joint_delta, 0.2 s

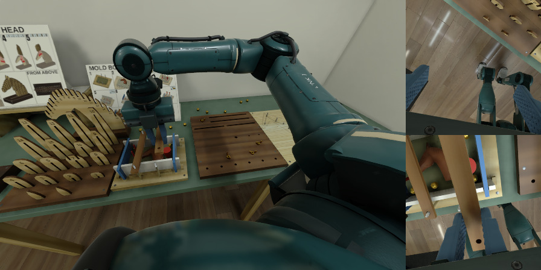R joints 105 30 -91 107 105 -92 97, 404 -80 162, -1 0 -100, -34 -94 0, 21. L joints -25 135 36 90 130 -92 25, 438 325 298, 0 0 -100, 0 -100 0, 110. Torso joints 377. Base. Head -31 43. Camera 100 -43 440, 62 -38 -68, -52 -85 0

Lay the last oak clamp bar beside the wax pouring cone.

R500501500501500500500479 L500500500500500500501500 B511515492 E501500
